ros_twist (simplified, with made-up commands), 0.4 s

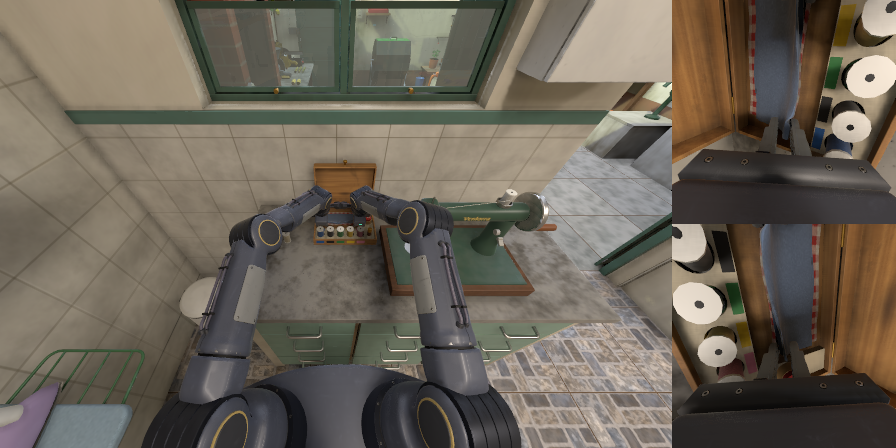R 738 -120 35, 41 -2 -91, 91 -4 41, 16. L 745 27 35, 41 -2 -91, -91 4 -41, 16. Base. Camera 55 -3 740, 69 -3 -73, -4 -100 0

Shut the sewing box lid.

right_twist: {linear: {x: -0.023, y: 0.003, z: 0.058}, angular: {x: 0.00, y: 0.00, z: 0.00}}
right_gripper: {position: 0.016}
left_twist: {linear: {x: -0.017, y: 0.004, z: 0.027}, angular: {x: 0.00, y: 0.00, z: 0.01}}
left_gripper: {position: 0.016}
cmd_vel: {linear: {x: 0.000, y: 0.000}, angular: {z: 0.000}}
